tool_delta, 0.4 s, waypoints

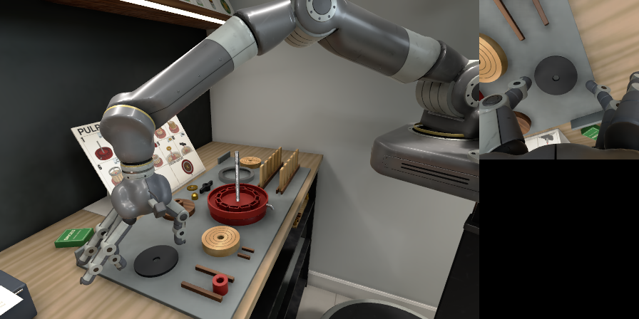R -199 378 468, 0 100 0, -82 0 -58, 106, tips 0 -65 176, 30 125 157, 0 63 178, -30 124 157. Base. Camera 429, -1 35 94, 100 2 0

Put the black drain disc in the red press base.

R500499516500500500472t500513500i500501500m500484500r500500500 B500500500
